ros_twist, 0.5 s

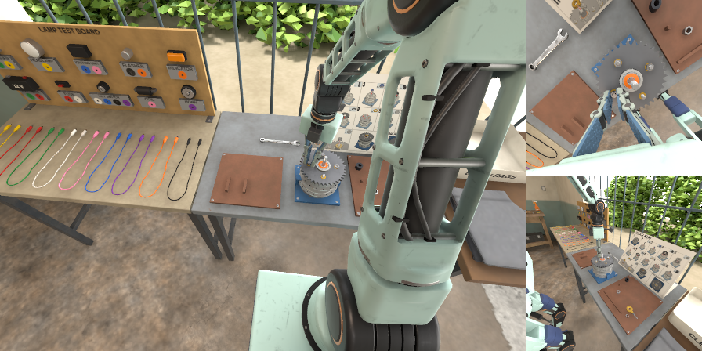R 468 40 139, 0 0 -100, -40 -92 0, 12. Base. Camera -9 143 710, 57 6 -82, 11 -99 0

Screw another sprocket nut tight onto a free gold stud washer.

twist: {linear: {x: 0.001, y: 0.002, z: 0.000}, angular: {x: 0.00, y: 0.01, z: -2.18}}
gripper: {position: 0.010}
cmd_vel: {linear: {x: 0.000, y: 0.000}, angular: {z: 0.000}}
